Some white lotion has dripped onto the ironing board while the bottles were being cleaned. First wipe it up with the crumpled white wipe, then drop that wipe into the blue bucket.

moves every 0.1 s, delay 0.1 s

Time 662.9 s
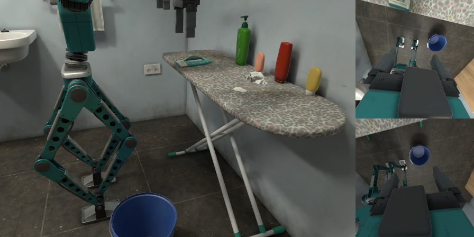C527 R505533468500600500532500405094e444478426 L483518555500600500532500405094e444475616

hold
R497507498500500499500
R492519495501500497500
R492525494502501496500
R495524497501501496500e492541487
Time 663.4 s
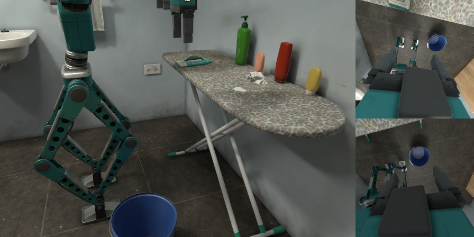C527 R502539466504600502531500405094e441488422 L483518555500600500532500405094e444476616

R497522500501500496500e494527493
R498522500501500496500e491504496
R500522501501500495497e491491498
R509527507502501493500
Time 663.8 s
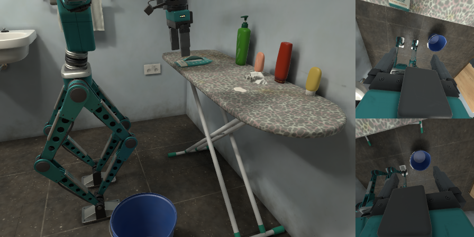C527 R502549467511599503531499405094e438493420 L483518555500600500532500405094e444476616

R522531516503501490493
R533526523503501489500e520560506
R540517527503501489496e526571516
R544510530503501490500e530563526
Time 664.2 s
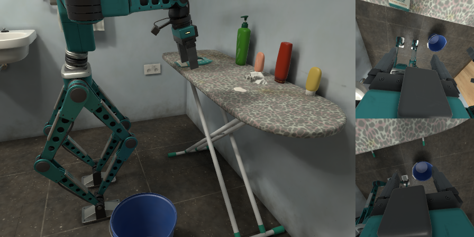C527 R515560476526596508530499405083e446515423 L483518555500600500532500405094e444476616

R544509530503501491497e530550532
R545508531503501491500e529537534
R545508530502501491497
R545507530502501491500
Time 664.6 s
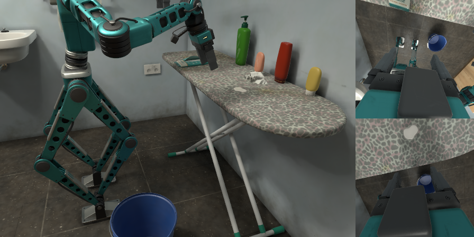C527 R534564489538592511529500404077e459533438 L483518555500600500532500405094e444475616

R544507530502501492497
R545508530503501492500
R545508529503501491497
R544508529502501491500
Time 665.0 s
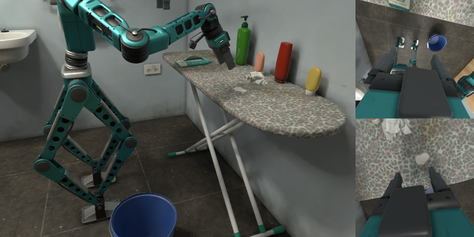C527 R554567503549586514527500404071e469539454 L483518555500600500532500405094e444475616

R544507529502501491497
R545507529503501491500
R543508528503501492500
R535507522502501493500
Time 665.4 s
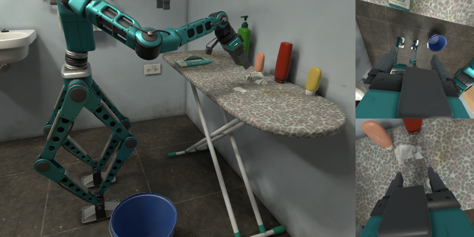C527 R575571518560578516526500404068e477539472 L483518555500600500532500405094e444475616

R525505516501501495500
R514502508501501497500
R505501501501500499497
hold
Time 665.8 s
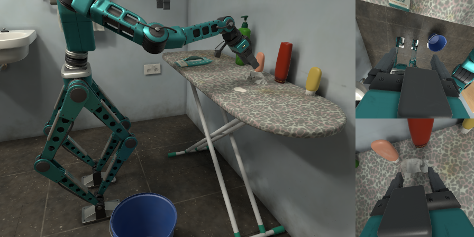C527 R580571521563575517526500403068e479537480 L483518555500600500532500405094e444475616

hold
hold
hold
R506511503
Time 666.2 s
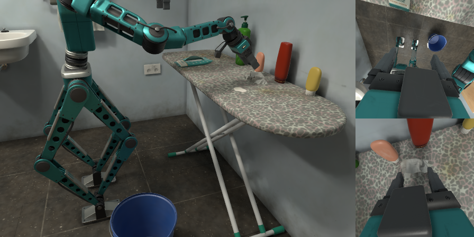C527 R580572521563575517526500403065e479537479 L483518555500600500532500405094e444475616

R512522506
R513525507
R512522504
R510520503
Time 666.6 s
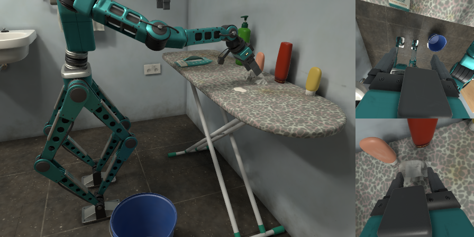C527 R585581523563576517526500403065e481535489 L483518555500600500532500405094e444475616

R509517503
R505510501
R501503500
hold
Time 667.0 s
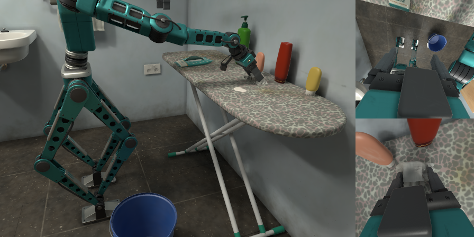C527 R588586524563575517526500403065e483531496 L483518555500600500532500405094e444475616

R500501500500501500490
R500500500500501500490
R500500500500500500490
R500500499499500500490
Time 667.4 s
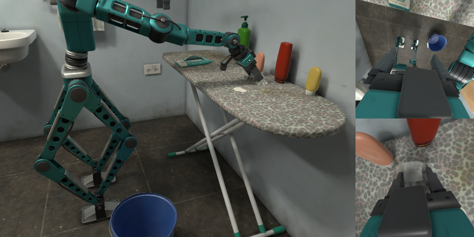C527 R588586524563576517525500403055e483531497 L483518555500600500532500405094e444475616

R500500500500500500490
R500500500500500500490
R500500499500500500490
R500500500500500500490
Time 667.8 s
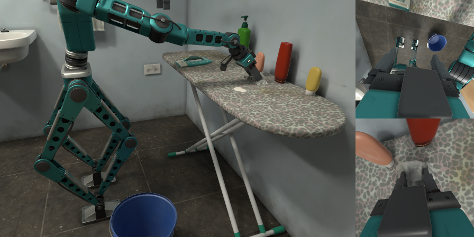C527 R588586524563576516525500403045e483531496 L483518555500600500532500405094e444475616

R500500500500500500490
R500500500500500500490
R500500500500500500490
R500500500500500500490
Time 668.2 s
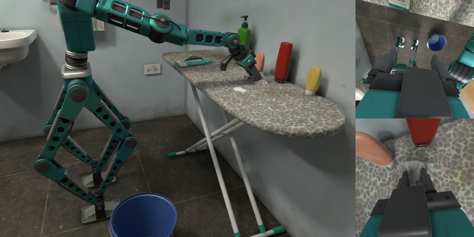C527 R588586524563576517525500403028e483531496 L483518555500600500532500405094e444475616

R500500500500500500490
R500500500500500500490
R500500500500500500490
R500500500500500500490
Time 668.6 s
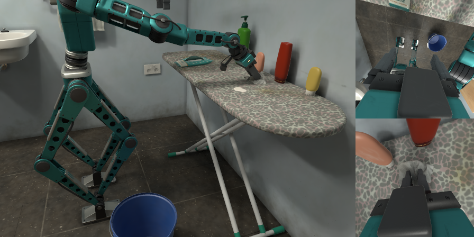C527 R588586524563576516525500403015e483531496 L483518555500600500532500405094e444475616

R500500500500500500493
R500500500500500500492
R500500500500500500492
hold
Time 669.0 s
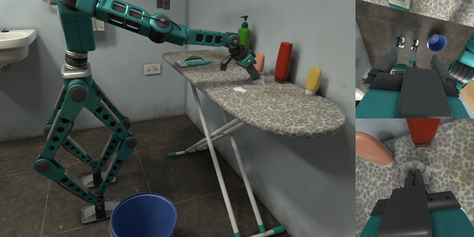C527 R588586524563576516525500403008e483531496 L483518555500600500532500405094e444475616

hold
hold
hold
hold
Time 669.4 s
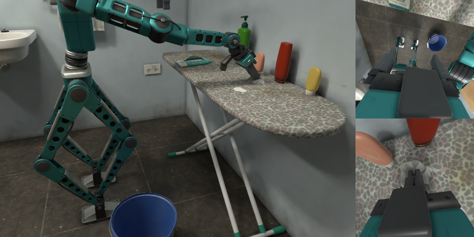C527 R588586524563576517525500403008e483531496 L483518555500600500532500405094e444475616

hold
hold
hold
hold
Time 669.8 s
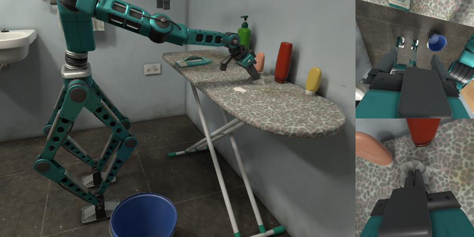C527 R588586524563576516525500403008e483531496 L483518555500600500532500405094e444475616

hold
hold
hold
hold
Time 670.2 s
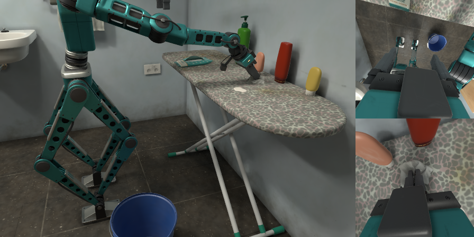C527 R588586524563576516525500403008e483531496 L483518555500600500532500405094e444475616

hold
hold
hold
hold
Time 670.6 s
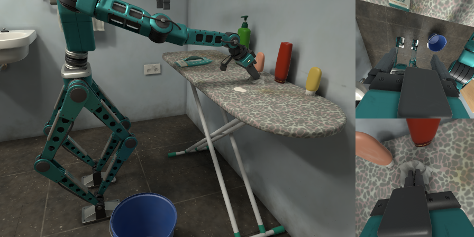C527 R588586524563576516525500403008e483531496 L483518555500600500532500405094e444475616

hold
hold
hold
hold
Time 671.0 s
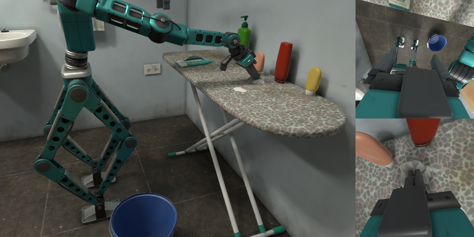C527 R588586524563576516525500403008e483531496 L483518555500600500532500405094e444475616

hold
hold
hold
hold
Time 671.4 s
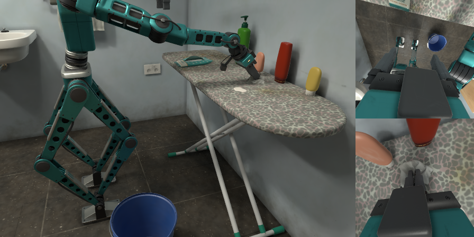C527 R588586524563576516525500403008e483531496 L483518555500600500532500405094e444475616

hold
hold
hold
hold
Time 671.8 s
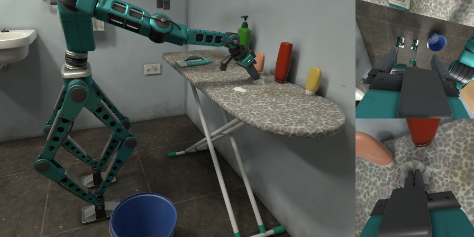C527 R588586524563576516525500403008e483531496 L483518555500600500532500405094e444475616

hold
hold
hold
hold
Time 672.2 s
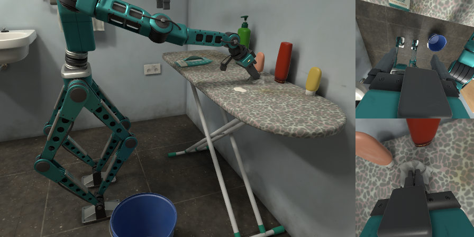C527 R588586524563576516525500403008e483531496 L483518555500600500532500405094e444475616

R495489499
R490479497
R484475490500500502500
R479474483499500505500
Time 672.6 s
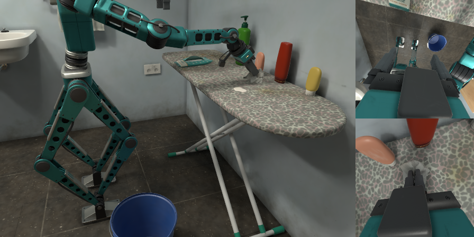C527 R582577521562577516525500403008e481536486 L483518555500600500532500405094e444475616

R478482477497500509500e498497470
R480493473496499514500
R482501470496499518500
R482503468496500519500
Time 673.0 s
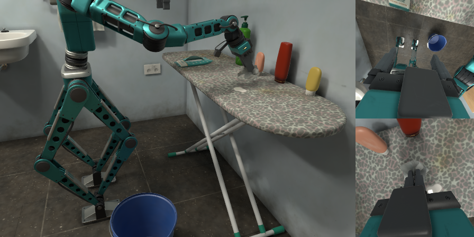C527 R575575510547587512526500403008e481533477 L483518555500600500532500405094e444475616

R480503466495500518500
R480503466495500518500
R484503471496500515500
R487502478497500512500
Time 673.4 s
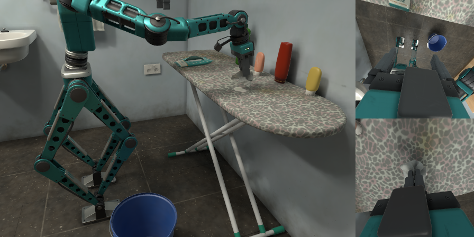C527 R567576496523597506526500403008e482528475 L483518555500600500532500405094e444475616

R492501487498500507500
R498500495
hold
R500500500
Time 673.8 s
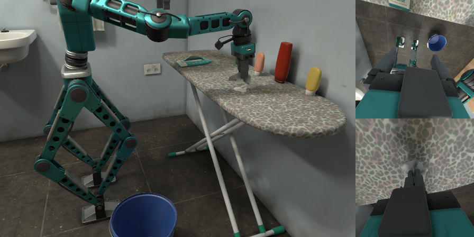C527 R565576493517598504526500403008e483526476 L483518555500600500532500405094e444475616

hold
hold
hold
R500511500
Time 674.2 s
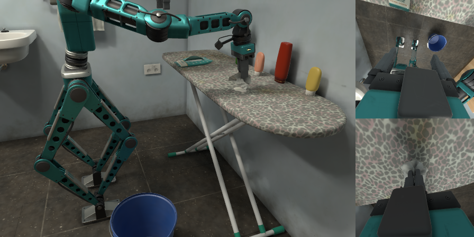C527 R565576493517598504526500403008e483526475 L483518555500600500532500405094e444475616

R500521500
R500526500
R500524500
R500517501
